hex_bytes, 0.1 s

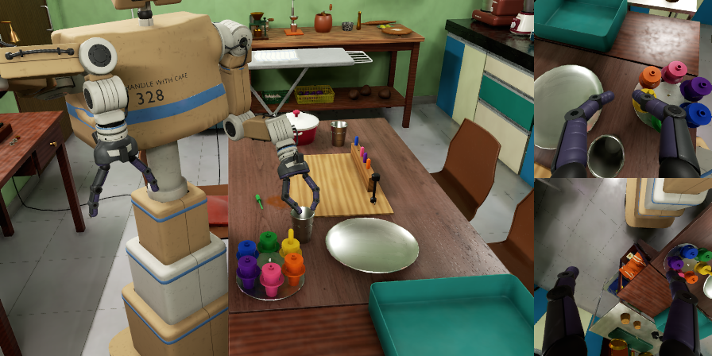R -323 521 883, 0 100 0, 74 0 68, 126, tips 0 -74 146, 0 74 147. L 94 699 1113, 28 71 -65, -92 1 -39, 26, tips 0 22 146, 0 -21 146. Base. Camera 882, -1 48 88, 100 2 0

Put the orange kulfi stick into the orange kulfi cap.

8008008008008008000008008008008008008007AA6E47D9891811777CB3800800800800800800800800800
